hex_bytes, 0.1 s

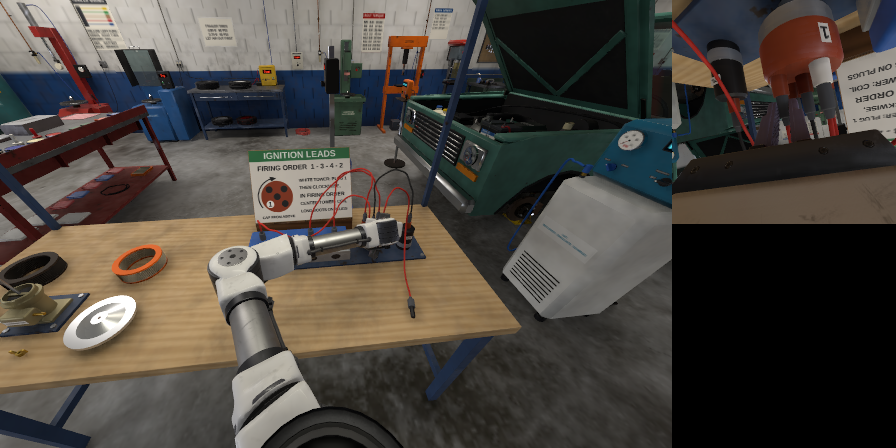R 166 499 632, 17 55 82, -98 0 20, 14. Base. Camera 655, 0 62 79, 100 0 0

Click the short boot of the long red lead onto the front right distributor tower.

800800800800800800B9A800800800
